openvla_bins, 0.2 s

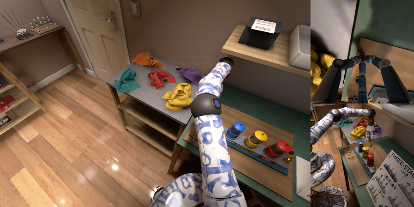R 335 -26 834, 0 63 78, 66 58 -47, 7, tips 0 -11 147, 10 6 147, -10 6 146. Base. Camera 682, 0 -63 -78

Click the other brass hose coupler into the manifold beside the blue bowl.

128 128 128 128 128 128 0 128 135 125 120 123 123 137 123 123 128 128 128
